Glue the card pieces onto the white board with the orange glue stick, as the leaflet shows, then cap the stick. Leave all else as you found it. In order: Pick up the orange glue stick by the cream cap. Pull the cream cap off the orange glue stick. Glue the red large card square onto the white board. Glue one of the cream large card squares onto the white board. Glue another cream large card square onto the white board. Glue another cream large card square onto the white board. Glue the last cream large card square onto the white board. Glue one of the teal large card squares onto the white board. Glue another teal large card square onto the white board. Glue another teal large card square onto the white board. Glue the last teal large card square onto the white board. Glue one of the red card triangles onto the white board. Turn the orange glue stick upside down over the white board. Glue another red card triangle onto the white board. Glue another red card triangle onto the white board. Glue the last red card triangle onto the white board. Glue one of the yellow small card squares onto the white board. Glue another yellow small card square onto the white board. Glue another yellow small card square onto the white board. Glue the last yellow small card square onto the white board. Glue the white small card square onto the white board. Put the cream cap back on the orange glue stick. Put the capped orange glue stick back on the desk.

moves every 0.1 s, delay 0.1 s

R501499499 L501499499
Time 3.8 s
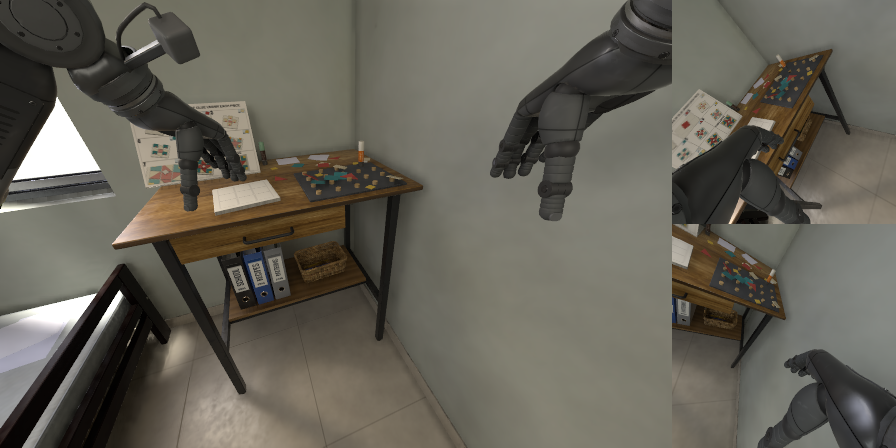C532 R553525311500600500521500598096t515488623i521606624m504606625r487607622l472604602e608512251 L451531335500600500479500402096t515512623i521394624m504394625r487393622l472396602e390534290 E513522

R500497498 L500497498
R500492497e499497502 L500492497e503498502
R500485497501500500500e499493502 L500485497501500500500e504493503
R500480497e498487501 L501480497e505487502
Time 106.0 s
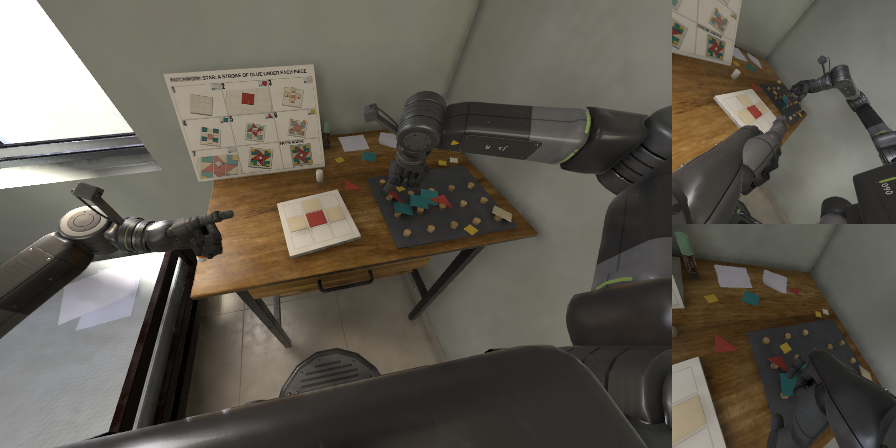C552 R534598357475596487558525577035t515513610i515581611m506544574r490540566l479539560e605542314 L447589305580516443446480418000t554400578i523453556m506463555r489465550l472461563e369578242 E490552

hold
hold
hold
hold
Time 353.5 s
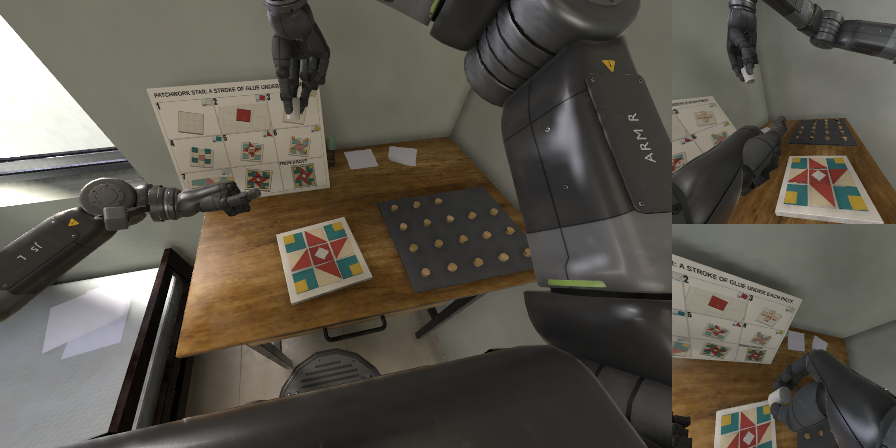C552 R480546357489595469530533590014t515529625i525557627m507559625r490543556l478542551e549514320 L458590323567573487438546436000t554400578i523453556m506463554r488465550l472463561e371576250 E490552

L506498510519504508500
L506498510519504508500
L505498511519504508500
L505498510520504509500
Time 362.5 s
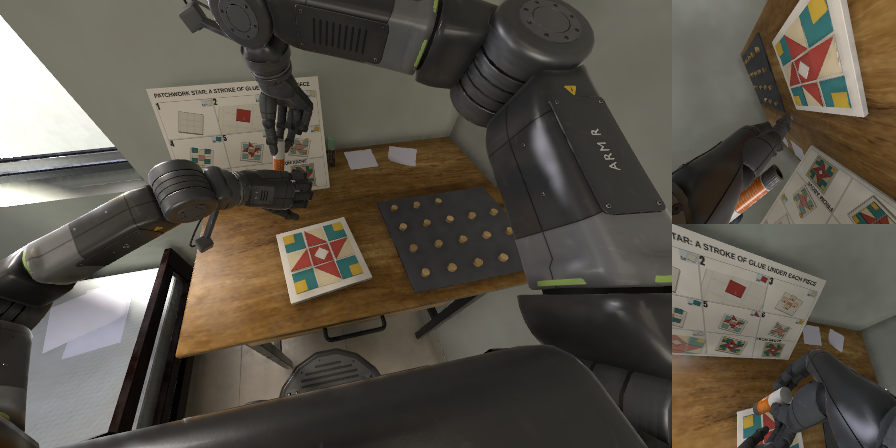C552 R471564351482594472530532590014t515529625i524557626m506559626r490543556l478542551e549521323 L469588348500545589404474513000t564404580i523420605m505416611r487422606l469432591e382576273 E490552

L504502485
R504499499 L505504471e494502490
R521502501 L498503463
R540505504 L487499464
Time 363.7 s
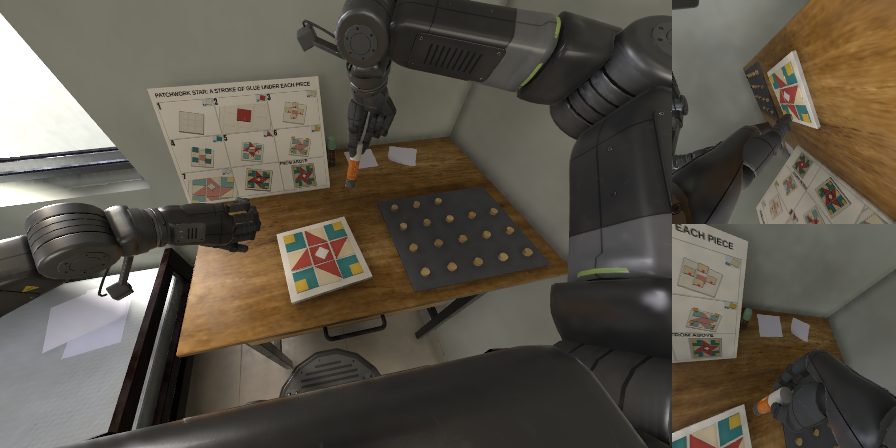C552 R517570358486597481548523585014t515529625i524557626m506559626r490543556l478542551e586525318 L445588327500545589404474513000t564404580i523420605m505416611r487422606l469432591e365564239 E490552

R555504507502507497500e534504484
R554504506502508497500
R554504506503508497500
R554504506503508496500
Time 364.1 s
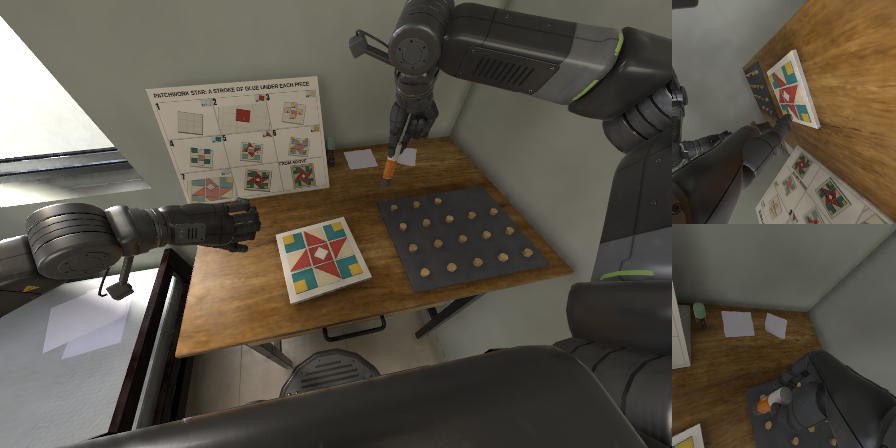C552 R535572361488598485556520580014t515529625i524557626m506559626r490543556l478542551e596527313 L445588327500545589404474513000t564404580i523420605m505416611r487422606l469432591e364564238 E490552

R554505506503507496500
R554506507503508497500e528509479
R554506507503508497500e526507478
R554506507503509497500
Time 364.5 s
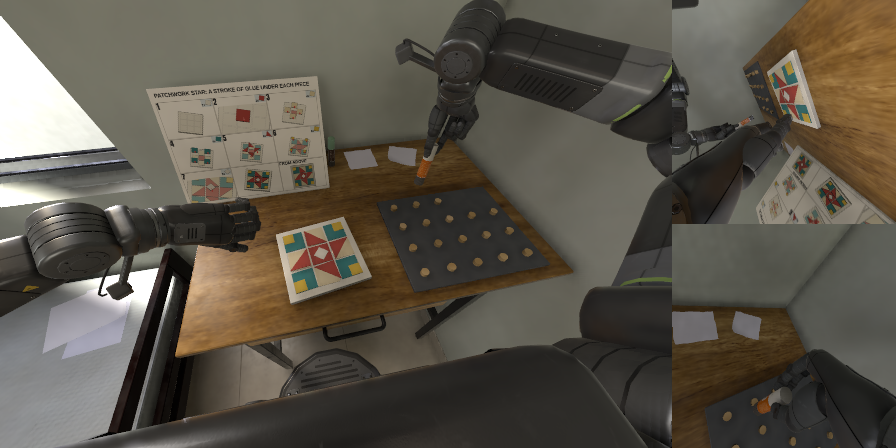C552 R560574365491599491567513574014t515529625i524557626m506559626r490543556l478542551e611532303 L445588327500545589404474513000t564404580i523420605m505416611r487422606l469432591e364564239 E490552

R553507506504509497500
R553509506504510497500
R553512507504510497500
R551514507505511497500
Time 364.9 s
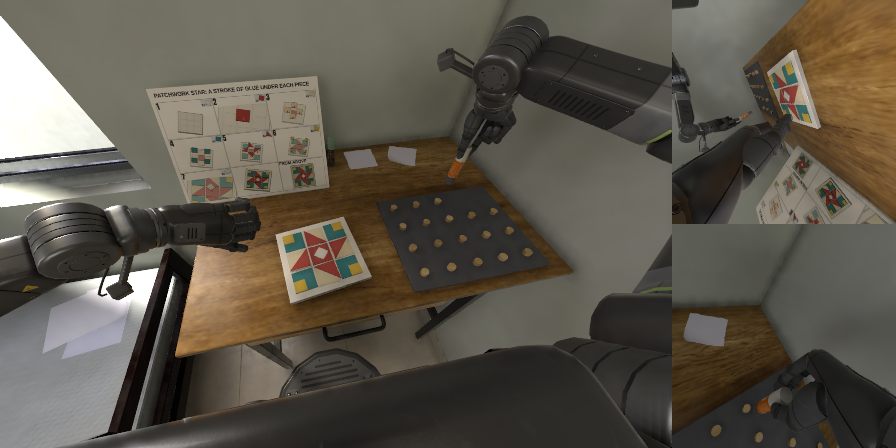C552 R582578368494600497576507564014t515529625i524557626m506559626r490543556l478542551e619537295 L445588327500545589404474513000t564404580i523420605m505416611r487422606l469432591e364564239 E490552

R549519506506512496500e513510484
R544523505506513496500e510508487
R533527503505510497500
R520526502503506499500t501521493i498487495m500491496
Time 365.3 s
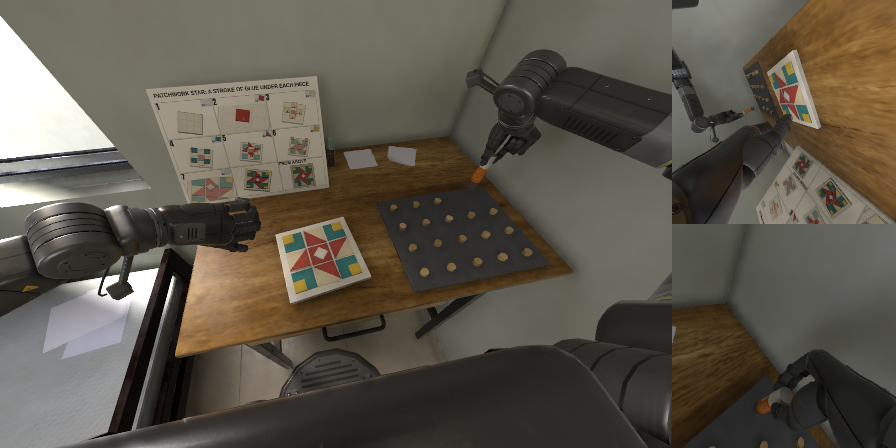C552 R600588371498600505586499552014t515529625i524557626m506559626r490543556l478542551e623541290 L445588327500545589404474513000t564404580i523420605m505416611r487422606l469432591e364564239 E490552

R509518501501503499500
R503507500
hold
hold
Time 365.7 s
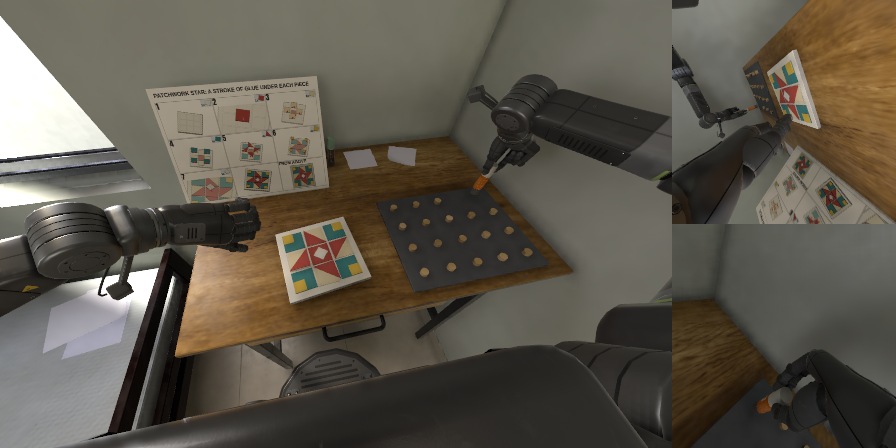C552 R602593371499600505587498549014t514529625i525556626m507559626r490543556l478542551e623542289 L445588327500545589404474513000t564404580i523420605m505416611r487422606l469432591e364564239 E490552

Rt503519494i497490496m499492496
Rt503516496i497492497m499493497
hold
R498498500i497491497 L499500499
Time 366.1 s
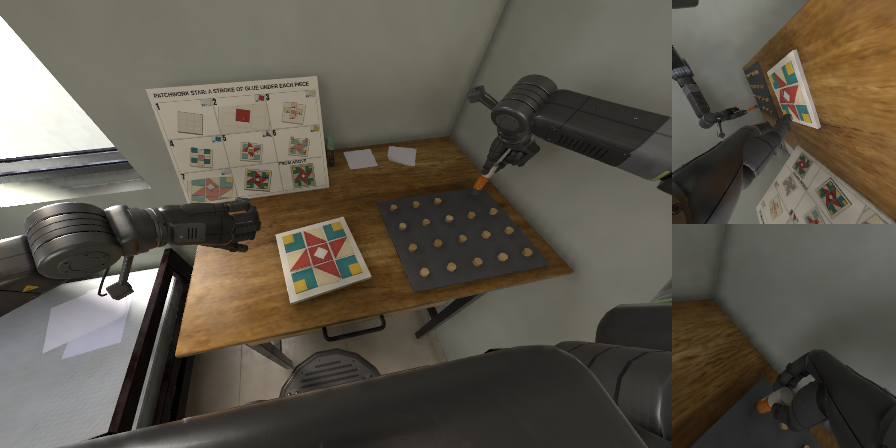C552 R602593371499600505587498549015t514529625i525557626m506559626r490543556l478542551e623542289 L445588327500545589404474513000t564404580i523420605m505416611r487422606l469432591e364564239 E490552

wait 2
R499499499
hold
R499500499
R500505499
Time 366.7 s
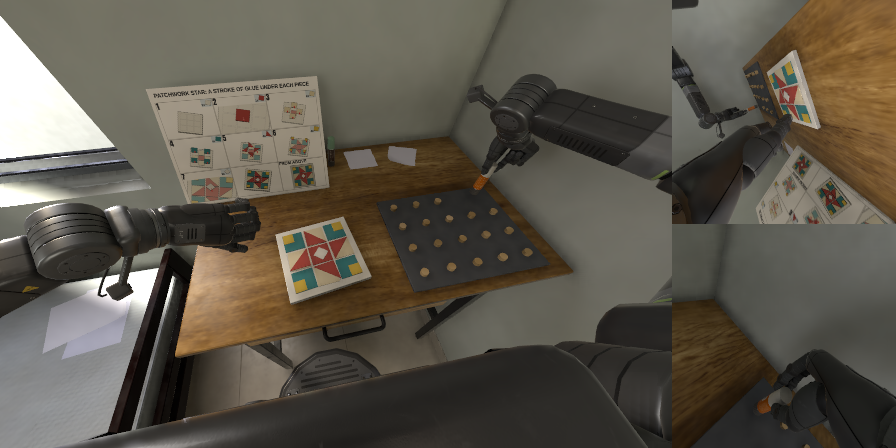C552 R602592371499600505587498549015t515529625i524557626m506559626r490543556l478542551e623542290 L445588327500545589404474513000t564404580i523420605m505416611r487422606l469432591e364564238 E490552

R500511499
R500511499
R499507500
R499503500
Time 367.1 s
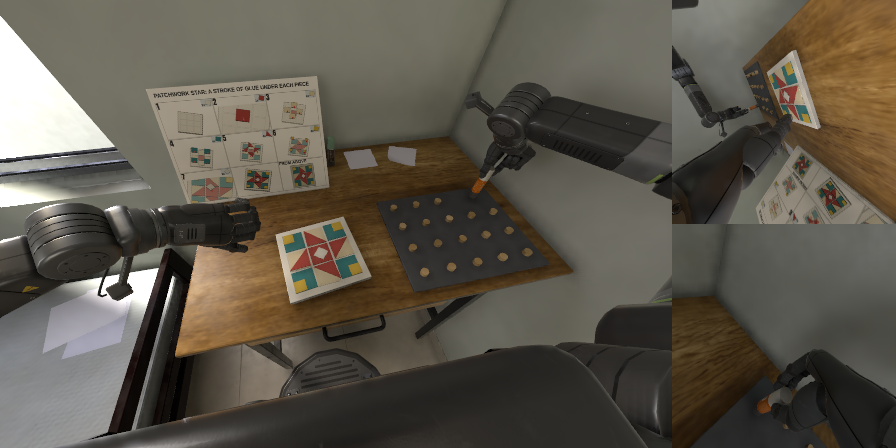C552 R602596371499600505587498549015t515529625i524557626m506559626r490543556l478542551e623543290 L445588327500545589404474513000t564404580i523420605m505416611r487422606l469432591e364564238 E490552

R499502499
R499501499
hold
R500500499
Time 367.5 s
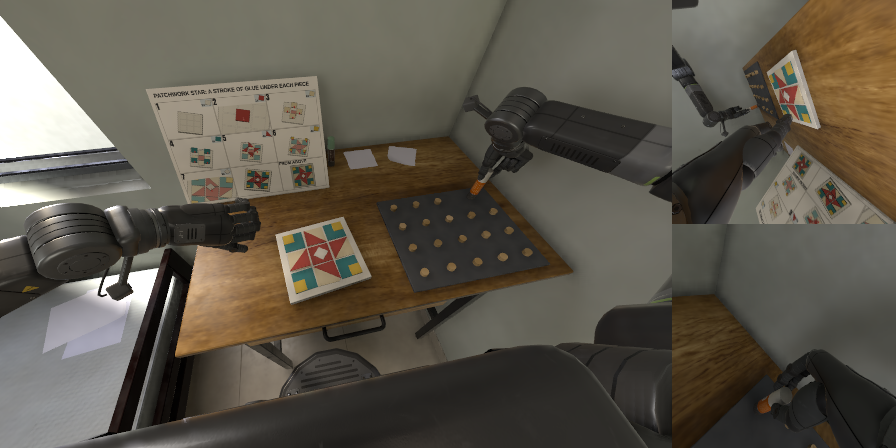C552 R602597371499600506587498549015t515529625i524557626m506559626r490543556l478542551e623543290 L445588327500545589404474513000t564404580i523420605m505416611r487422606l469432591e364564239 E490552

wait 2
Rt502508498i499495498m500497498
Rt499500500i500499500m500499500
Rt500499500i500501500m500501500
Rt500499500i500502500m500502500
Rt500499500i499503500m500503500
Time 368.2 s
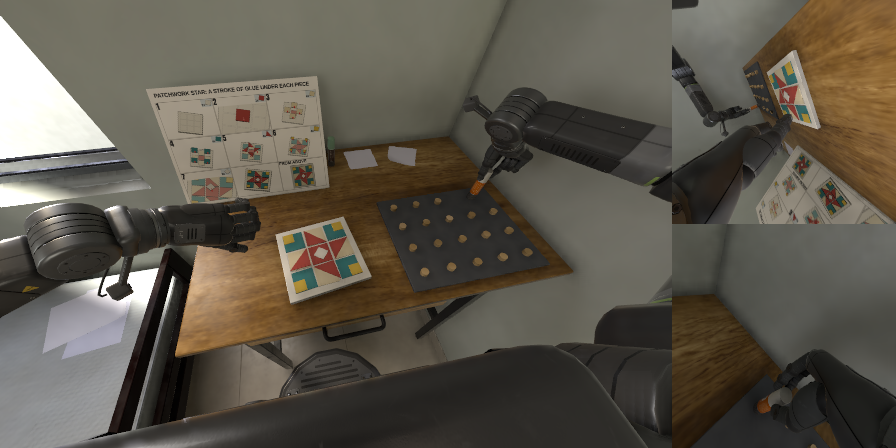C552 R602597371499600505587498549017t514527625i525558627m506560626r490543556l478542551e623544290 L445588327500545589404474513000t564404580i523420605m505416611r487422606l469432591e364564239 E490552

Rt500498500i500503500m500503500
Rt500493499i499512499m500508500r500499502l501498502
Rt500489499i500515499m500513500r500498506l500499503
Ri499514499m500512500r500499505l501498505
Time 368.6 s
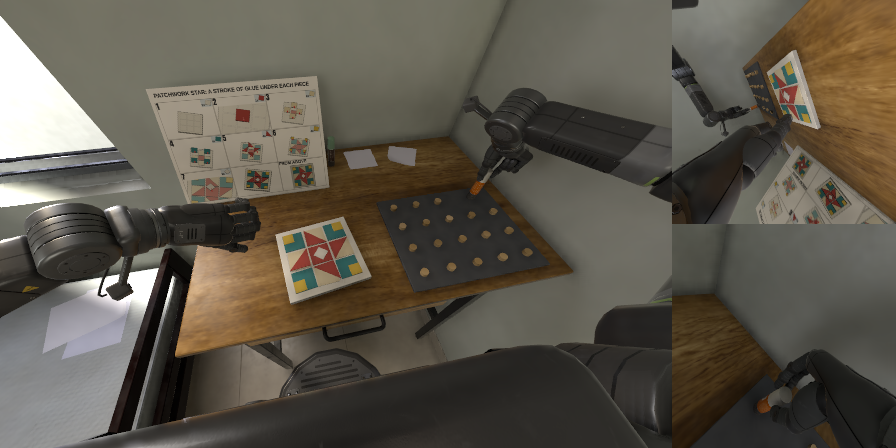C552 R602598371499600505587498549024t514524625i524563626m506564626r490543556l478542551e623544290 L445588327500545589404474513000t564404580i523420605m505416611r487422606l469432591e364564238 E490552

Rt501496500r500499503l500499503
Rt501500500r500500502
Rr500500502l500500502
Rt500501500r500501503
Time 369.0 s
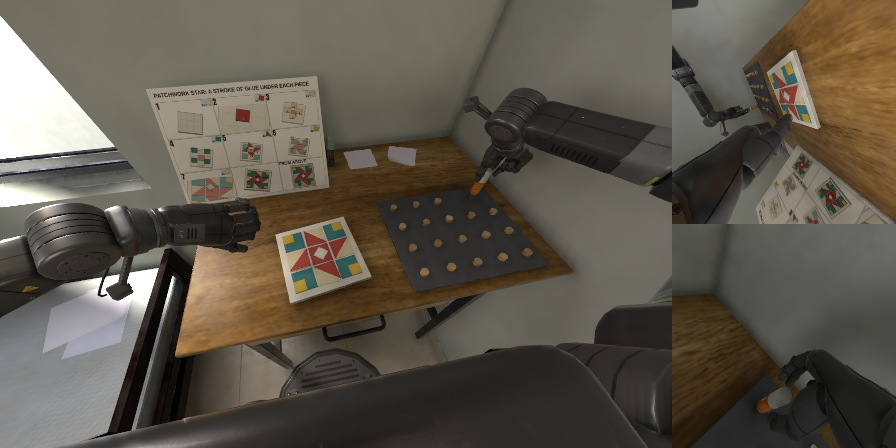C552 R602598371499600505587498549045t515517624i523577625m506576626r490541562l478540556e623544290 L445588327500545589404474513000t564404580i523420605m505416611r487422606l469432591e364564239 E490552

Ri500499500r500500502
R499496500r500500502l500500502
R499490500
R500484499r500499501
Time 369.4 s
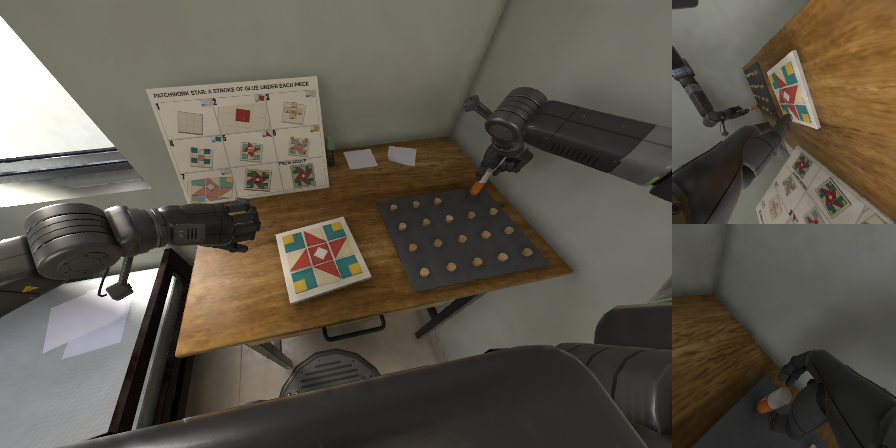C552 R602596371499600505587498549044t515517624i523576625m506576626r490541565l478540559e623543290 L445588327500545589404474513000t564404580i523420605m505416611r487422606l469432591e364564238 E490552

R500479499r500499501l501499501
R498474499
R496468499
R488464496
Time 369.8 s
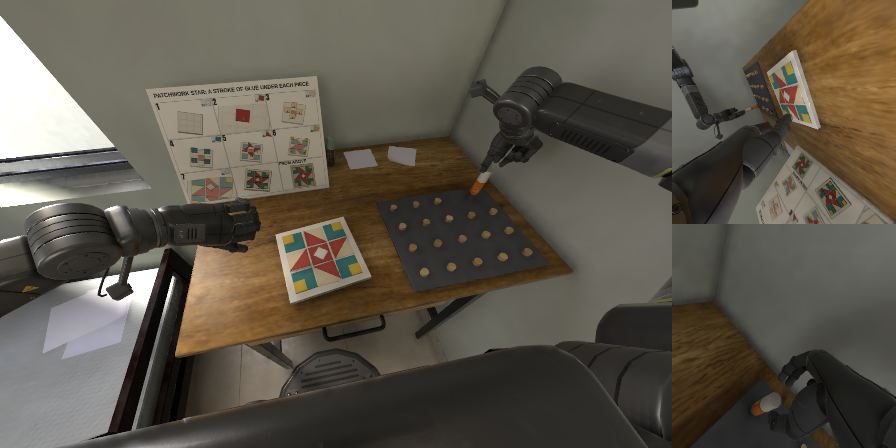C552 R601587371499600506587498549044t515517624i523576625m506576626r490540566l479539560e623541290 L445588327500545589404474513000t564404580i523420605m505416611r487422606l469432591e364564239 E490552

R476462491e494485506
R463466486e491482509
R454476481500500500500 Le499495500
R460487482
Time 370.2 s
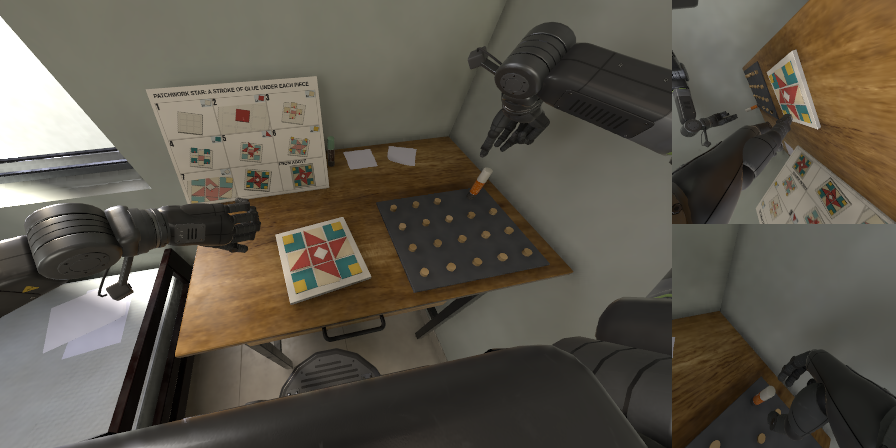C552 R588574366499600506587498549044t515517624i523576625m506576626r490540566l479539560e620535293 L445588327500545589404474513000t564404580i523420605m505416611r487422606l469432591e364563239 E490552

R478494489 L499499500
hold
hold
hold
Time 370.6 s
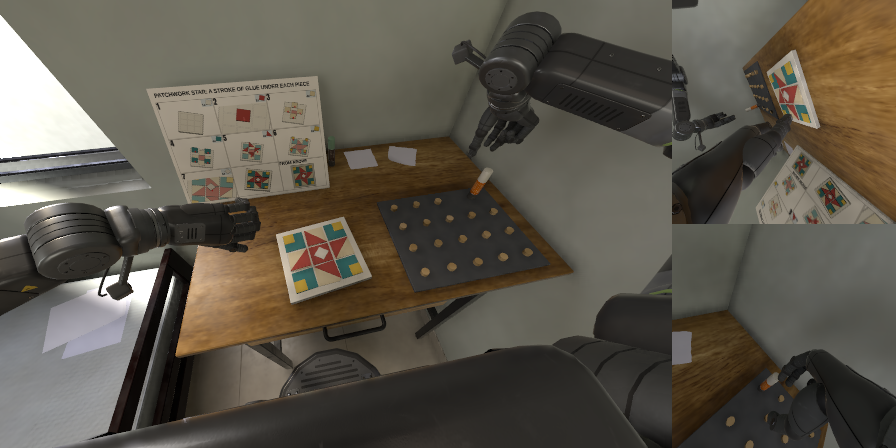C552 R583572364499600506587498549044t515517624i523576625m506576626r490540566l479539560e619534294 L445588327500545589404474513000t564404580i523420605m505416611r487422606l469432591e364562239 E490552

hold
R499499500
hold
hold
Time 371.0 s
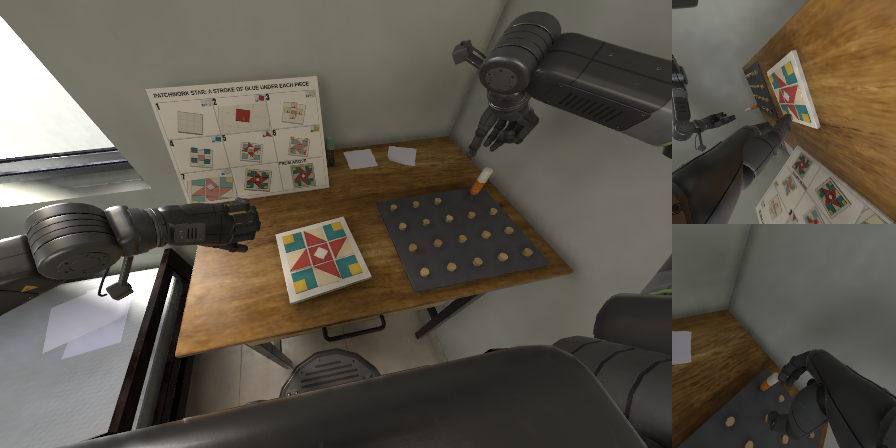C552 R583572364499600506587498549044t515517624i523576625m506576626r490540566l479539560e619534295 L445588327500545589404474513000t564404580i523420605m505416611r487422606l469432591e364562239 E490552

hold
hold
hold
hold
